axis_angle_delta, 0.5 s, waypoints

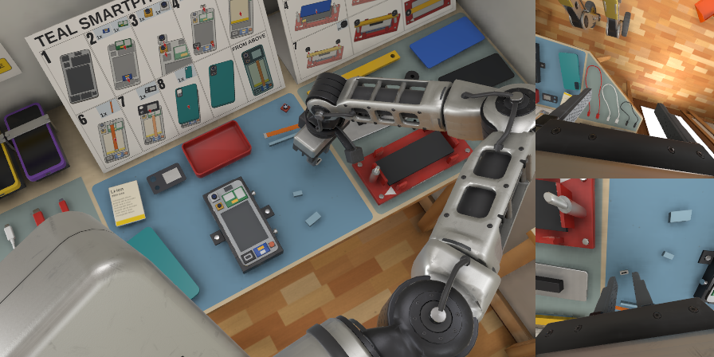R 407 -366 36, 0 0 -100, -27 96 0, 27. L 319 248 288, 0 0 -100, 0 100 0, 110. Base. Camera 72 -38 981, 33 -21 -92, -54 -84 0

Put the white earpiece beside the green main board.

right position: 0.0 0.0 -2.2; rotation: -0.01 0.08 1.00 0.5
left position: 0.0 0.0 0.0
base: 0.0 0.0 0.0
